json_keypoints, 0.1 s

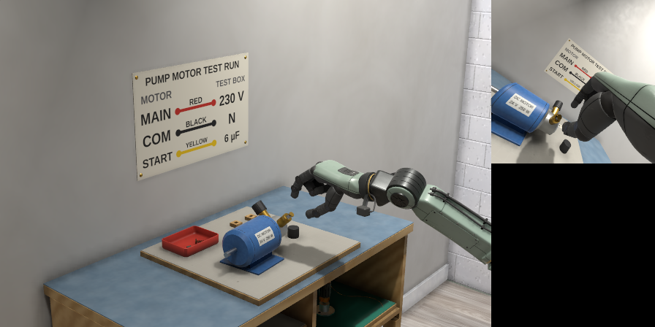R 600 9 152, 66 -15 -73, 72 -16 68, 22, tips 19 27 149, 20 85 150, 8 53 89, -13 49 79. Base. Camera 37 1484 751, 42 -86 -30, -90 -44 0
{"arm": {"points": [520.4, 26.6, 239.6, 585.0, 12.5, 137.2, 615.3, 5.8, 166.0], "thumb": [19.1, 27.4, 148.6], "index": [19.6, 84.8, 149.9], "middle": [8.2, 52.8, 89.0], "ring": [-13.2, 48.6, 79.3]}, "base": [0.0, 0.0, 0.000]}

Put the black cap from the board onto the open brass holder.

{"arm": {"points": [541.9, 8.0, 257.2, 588.7, -5.4, 145.4, 623.6, -15.9, 169.9], "thumb": [19.3, 26.7, 148.5], "index": [19.4, 85.5, 149.9], "middle": [8.2, 52.3, 89.3], "ring": [-13.2, 48.7, 79.1]}, "base": [0.1, 0.0, 0.000]}
